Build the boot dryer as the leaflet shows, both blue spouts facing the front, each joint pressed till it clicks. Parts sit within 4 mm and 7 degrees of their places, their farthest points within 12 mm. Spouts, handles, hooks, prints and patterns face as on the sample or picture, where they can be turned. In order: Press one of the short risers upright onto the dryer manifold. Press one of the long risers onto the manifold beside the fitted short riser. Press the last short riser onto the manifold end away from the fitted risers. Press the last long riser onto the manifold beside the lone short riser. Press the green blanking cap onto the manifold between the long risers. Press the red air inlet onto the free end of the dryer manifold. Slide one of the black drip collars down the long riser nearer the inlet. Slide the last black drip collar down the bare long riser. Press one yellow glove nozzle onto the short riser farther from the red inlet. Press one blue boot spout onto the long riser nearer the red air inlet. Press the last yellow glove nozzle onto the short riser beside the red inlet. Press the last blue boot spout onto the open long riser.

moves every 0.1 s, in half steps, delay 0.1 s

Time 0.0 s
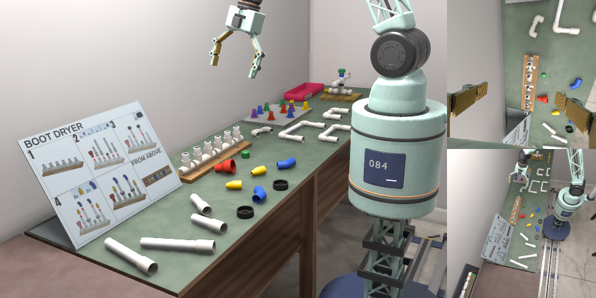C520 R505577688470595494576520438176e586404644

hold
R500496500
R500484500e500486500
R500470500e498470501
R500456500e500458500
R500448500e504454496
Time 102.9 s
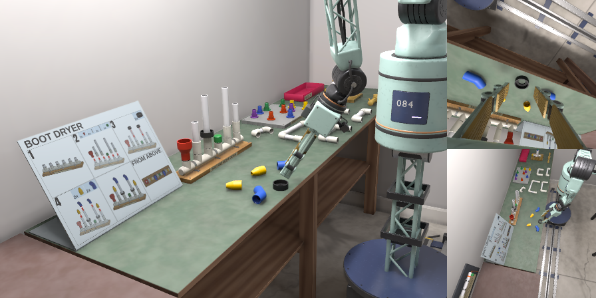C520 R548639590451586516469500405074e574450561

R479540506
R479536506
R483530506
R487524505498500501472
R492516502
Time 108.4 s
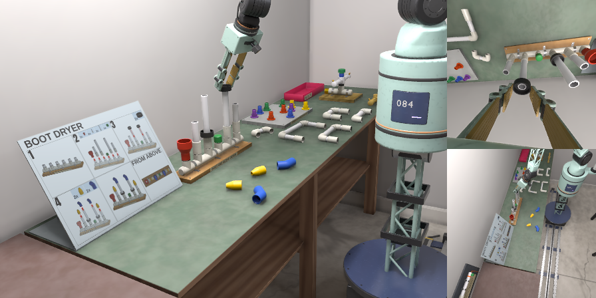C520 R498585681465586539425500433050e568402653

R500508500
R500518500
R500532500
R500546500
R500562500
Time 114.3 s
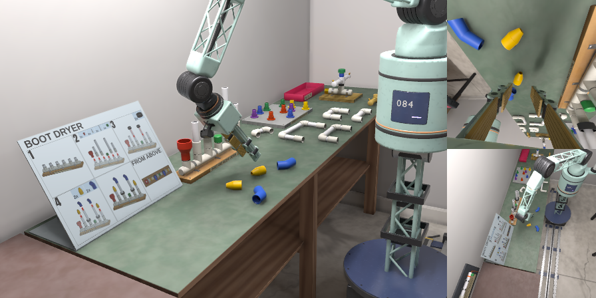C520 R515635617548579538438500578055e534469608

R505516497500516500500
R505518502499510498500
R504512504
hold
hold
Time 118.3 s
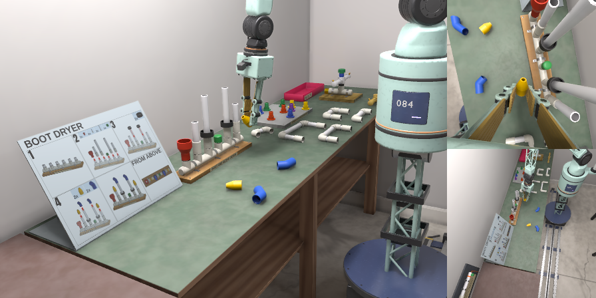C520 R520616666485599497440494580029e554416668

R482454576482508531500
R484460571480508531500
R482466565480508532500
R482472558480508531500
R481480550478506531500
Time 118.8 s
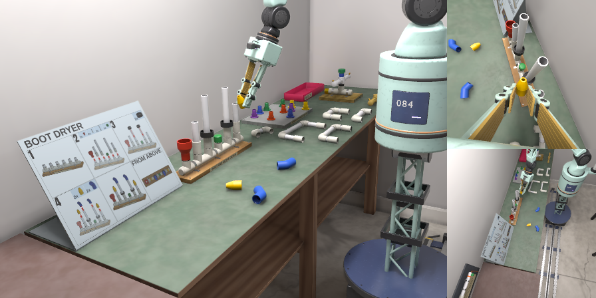C520 R516604686458589483448492585029e563411697

R482486540478504531500
R484492530479504529500
R487500522481504525500
R490506516481504521500
R492510511484502517500
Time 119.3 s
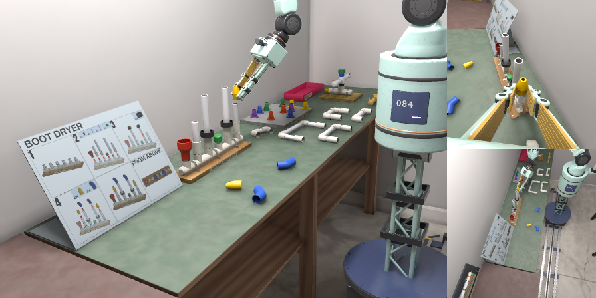C520 R512600696437572471454495589029e563421721

R493514508487500513500
R496518504491500509500
R498520501493500504500
hold
hold
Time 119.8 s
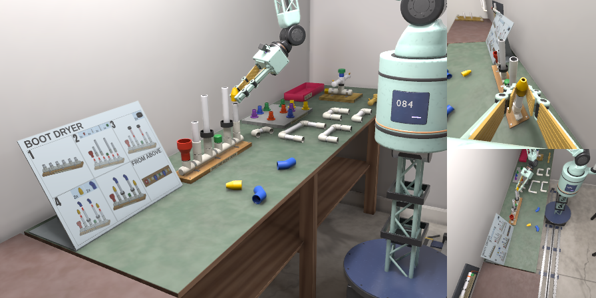C520 R511603698429562465455499589029e560434734

R500500500500500500500
hold
hold
R500502500
R500506500
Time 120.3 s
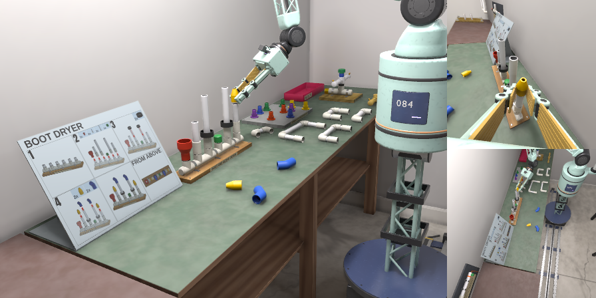C520 R511604698429561465455500589029e559435734

R500510500
R500510500
R500510500
R500512500
R500512500
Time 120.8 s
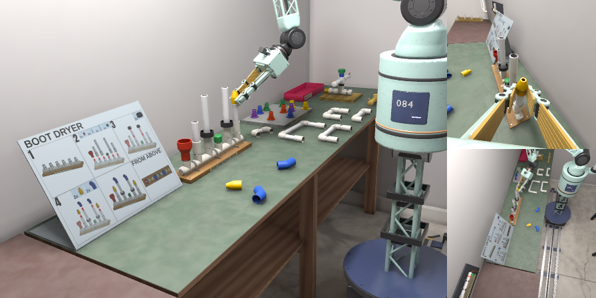C520 R511606698429561465455500589029e558437735

R500512500
R500510500
R500510500
R500512500
R500512500
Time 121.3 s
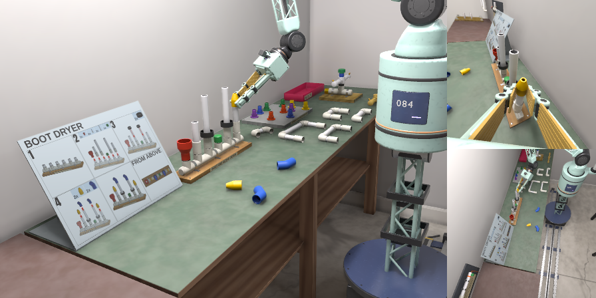C520 R511609698429561465455500589029e556440736

R500512500
R500510500
R500512500500500500500
R500512500
R500516500
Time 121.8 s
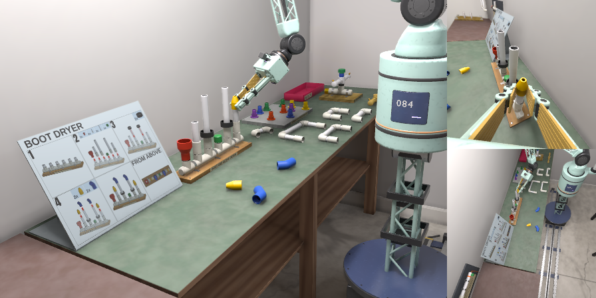C520 R511612698429561465455500589029e555443737

R500520500
R500524500
R500530500
R500534500
R498502501500500500500
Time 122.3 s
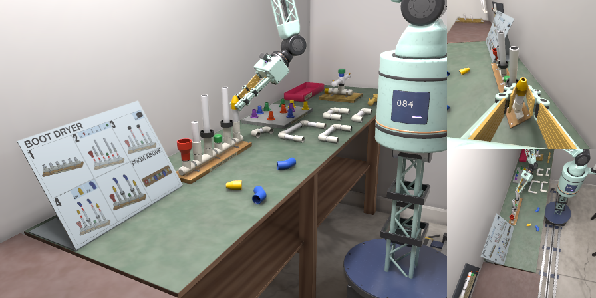C520 R511612698428560464455500589029e555445738

R498502501501500497500
hold
hold
hold
hold
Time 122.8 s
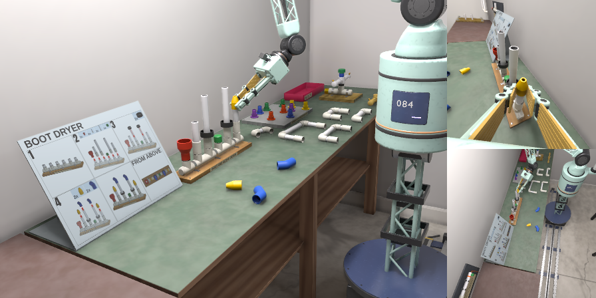C520 R511612698429560464455500589029e555444738

R500500500500500500500
hold
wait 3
R500500500500500500524
hold
hold
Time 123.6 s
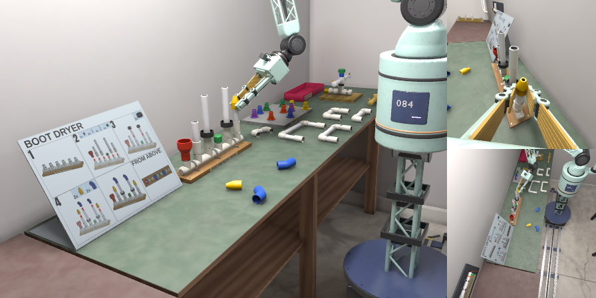C520 R511612698429560464455500589030e555444738

hold
hold
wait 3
R509492504502500499500
R520478508
R529454503
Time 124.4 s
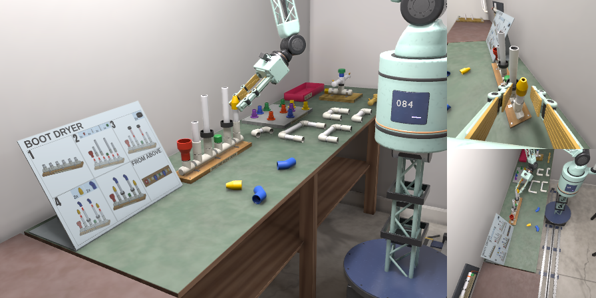C520 R511611698429561464455500589053e556443738

R528434493502500499503
R523422466503492496500
R518422437505484493500
R512442413508476489500
R509464394510472488500
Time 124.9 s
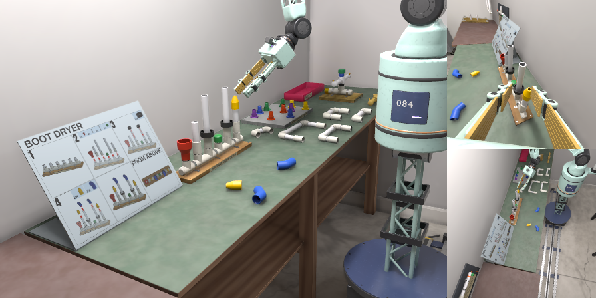C520 R518594692432563463451499587056e566424729

R508488388510474488500
R507506386508476489500
R509520385506478490500
R509528390505480493500
R508534393505482493500
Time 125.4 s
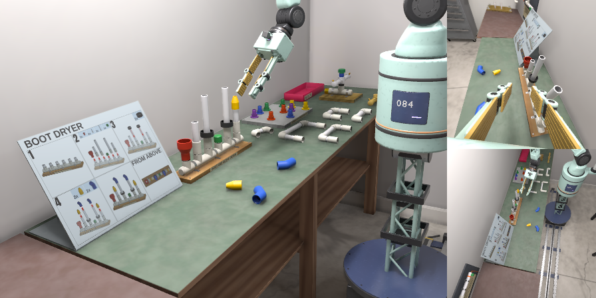C520 R520592664448573455433498574056e563412701

R508538393504482494500
R509544394504484494500
R510546396504484494500
R510546396506486495500
R509548399504488496500
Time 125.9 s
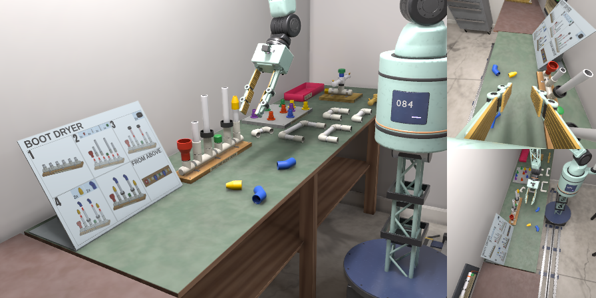C520 R522603635460578452423499563056e552419676

R511550398503490496500
R510552401501492497500
R509552399
R510552401
R511554402
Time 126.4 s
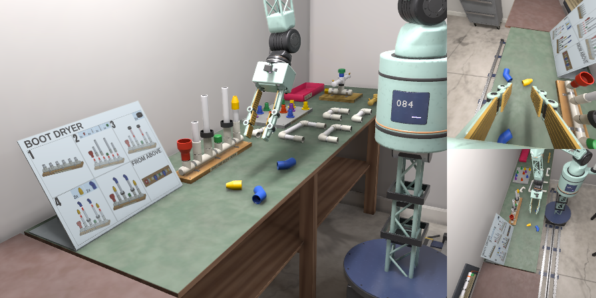C520 R524616608466581452418500557056e544430648

R509554403
R508554411
R507552420
R503546436
R500540451
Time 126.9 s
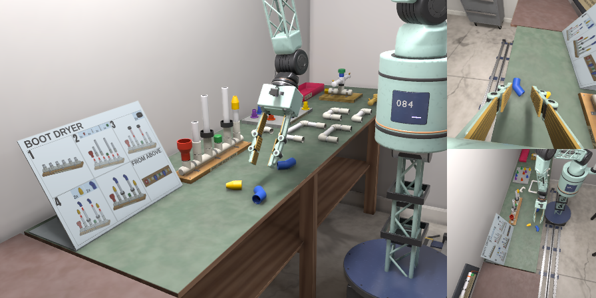C520 R526630584466581452418500557056e541445620

R498534470
R496526484
hold
R499504498
hold
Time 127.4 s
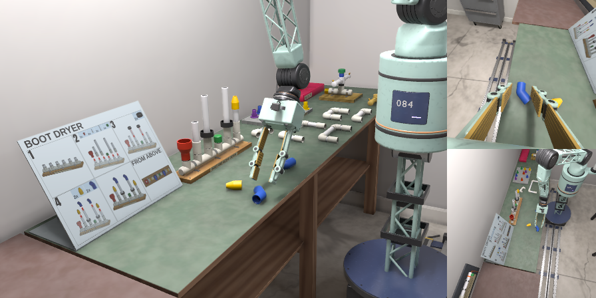C520 R526639576466580451418500557056e539454611

hold
R496506497
R494514492
R486526482
R484534477
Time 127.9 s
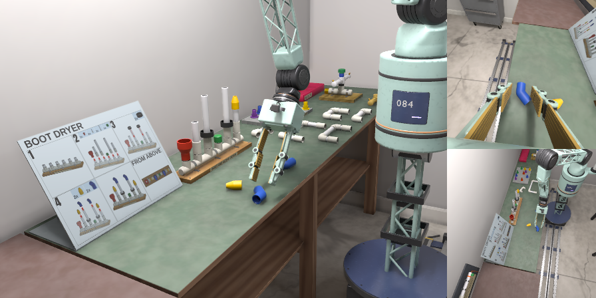C520 R525640575466580451418500557056e539455610

R484536477498500501500
R486534480
R489528483
R491522487500500500460
R493514490500500500460
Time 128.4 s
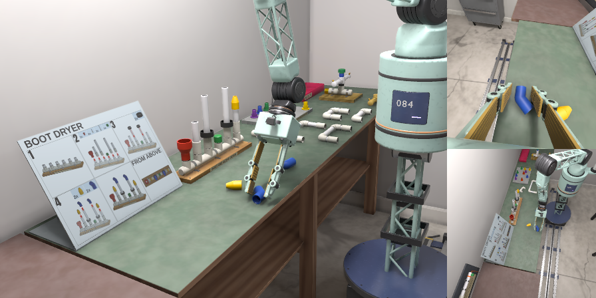C520 R521649570466580450418500557056e537464606

R496510493500500500460
hold
R500502500500500500460
R501500502500500500466
R500500500
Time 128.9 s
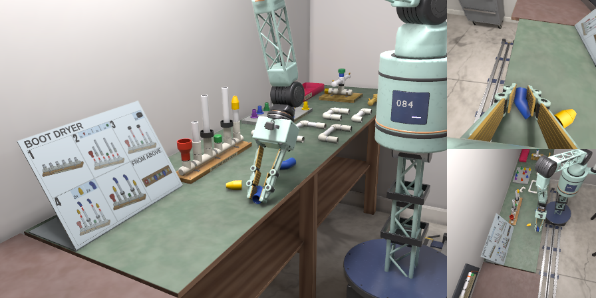C520 R520651568466580450418500557031e536466605

hold
hold
hold
hold
R499482503502504499500
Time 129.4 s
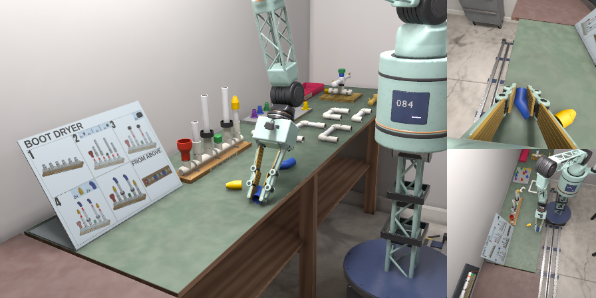C520 R520651568466580450418500557030e536466605

R496466506506508499500
R491458513512516496500
R483460520517526494500
R478464527518534491500
R478462531517538489500
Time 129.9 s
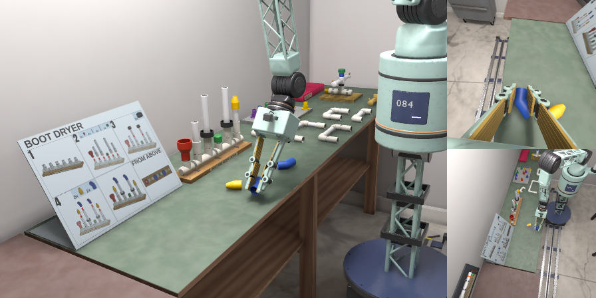C520 R518644571463583459424499565030e542455602

R476462537514542488500
R472460539512542487500
R473458540510542488500
R472458543507544487500
R471456544504544489500
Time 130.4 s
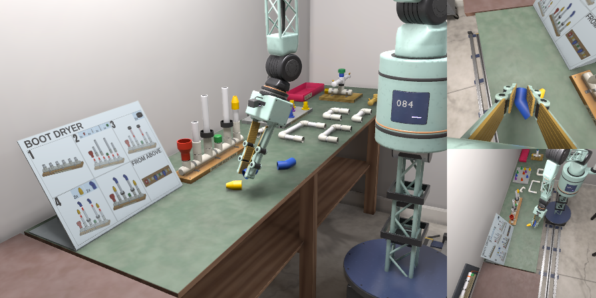C520 R512634580463591480451499587029e552439601

R470458547501542488500
R470458547497542490500
R471456548495542489500
R473456548493542490500
R473458549492540488500
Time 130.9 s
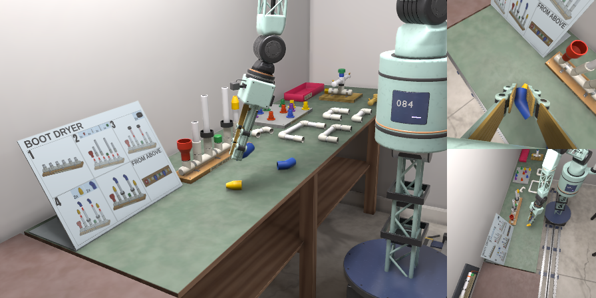C520 R505622593467594492488504599029e556428610

R473458549490540489500
R473458549488540490500
R476460550487538491500
R476462550486538489500
R478462549484538490500
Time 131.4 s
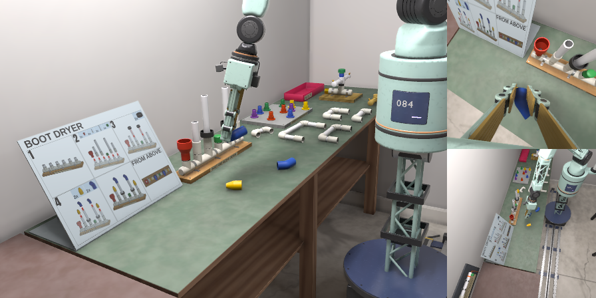C520 R498611606474596493525514596029e558419624

R481464550483538488500
R477462548482536491500
R477464548482536491500
R481466547481536489500
R481466547479536490500
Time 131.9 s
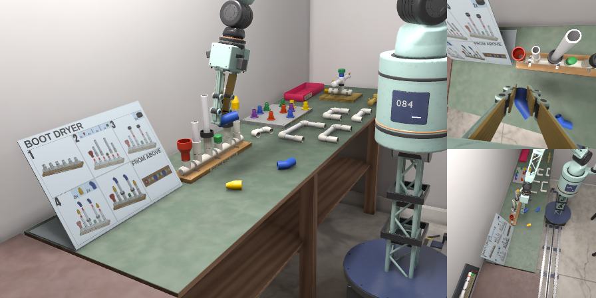C520 R493601619479597486558524578029e559412640

R481468546478534491500
R481468546478534491500
R482472545477534489500
R486474543475534490500
R485474541475534490500
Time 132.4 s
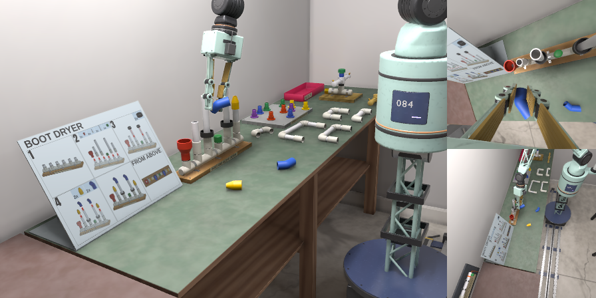C520 R488593631481594473581530550029e560409657

R485474541476532492500
R486478539473532491500
R488482538473532491500
R489484537471532492500
R490484534471532492500
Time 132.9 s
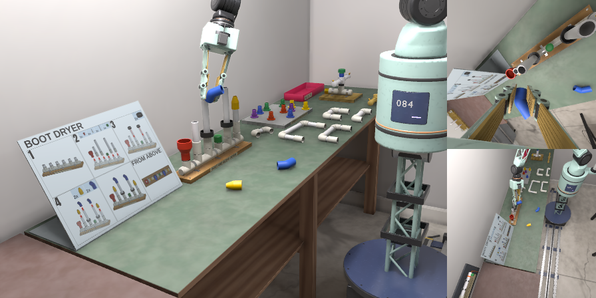C520 R485586641478588458594531515029e561409672

R491486531471532492500
R493490530471530492500
R493492526471528492500
R493494526470530493500
R494494523470530493500
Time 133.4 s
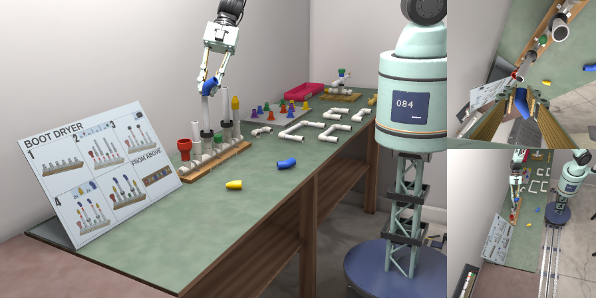C520 R482583649470578444595523481029e560412686

R496498522470528493500
R497500520473524491500
R496502515476522492500
R499506512479520495500
R499510507483516497500
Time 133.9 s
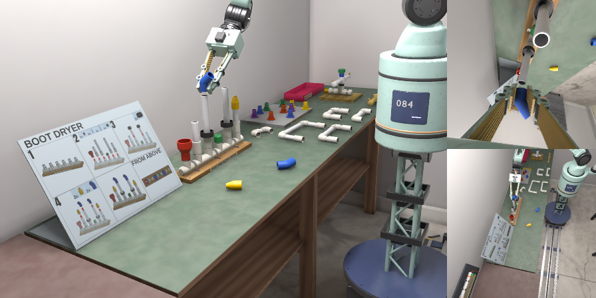C520 R481582655460565435588507454029e557418698

R498512505487510497500
R499512503494506496500
R500510500496504497500
hold
hold
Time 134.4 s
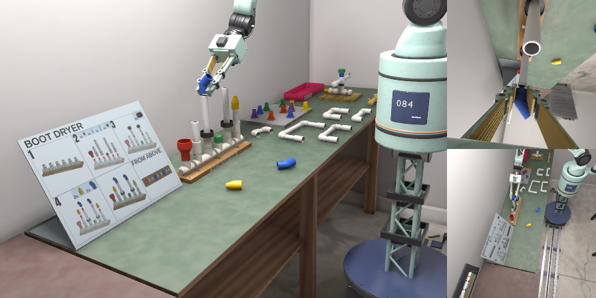C520 R481585656456559433584500445029e554423702

hold
R500502500
R500508500
R502510499
R502512499
